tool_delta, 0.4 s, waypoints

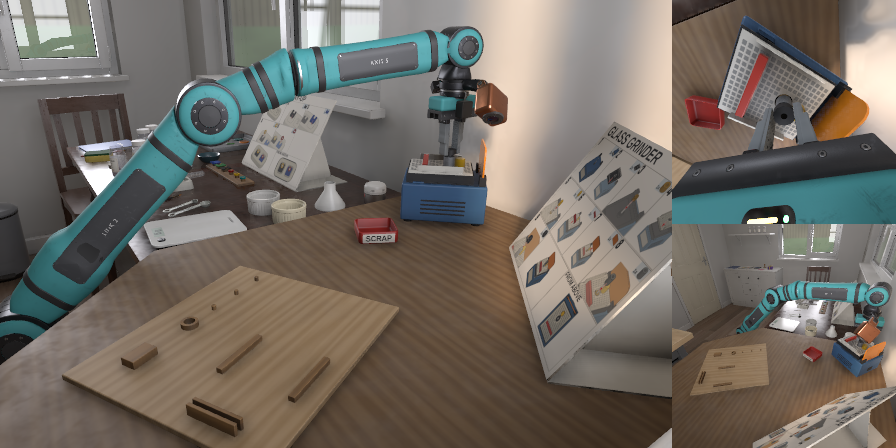R 264 252 1131, 0 100 0, 86 0 51, 26. Base. Camera 414, 0 36 93, 100 0 0

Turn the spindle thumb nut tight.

R500500500500500619474 B500500500
